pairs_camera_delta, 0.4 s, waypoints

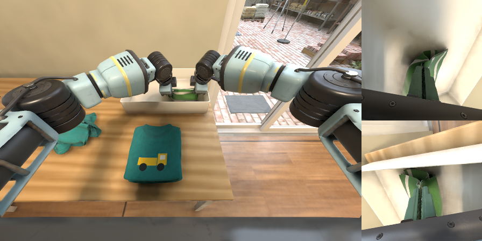R 79 -156 627, -9 19 98, 0 98 -19, 5. L -55 -151 626, 10 19 98, 1 -98 19, 3. Base. Head 0 50. Camera 1249, 0 -64 -77

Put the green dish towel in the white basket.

R: position x=+0 y=+35 z=-1 rotation rx=-7.4 ry=+0.0 rz=+0.0 grip=+2 | L: position x=-1 y=+36 z=+0 rotation rx=-7.8 ry=+0.0 rz=-0.1 grip=-3 | base forward=+0 left=+0 turn_left=+0.0
